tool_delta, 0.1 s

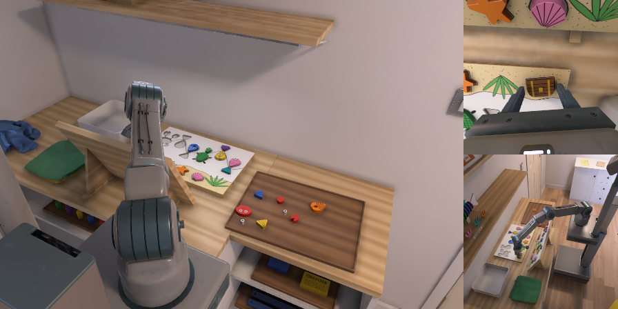R -330 809 1095, 1 100 0, -95 1 32, 67. Base. Camera 861, 1 59 80, 100 -2 0

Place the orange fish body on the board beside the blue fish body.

R500500498500500500500 B500500500
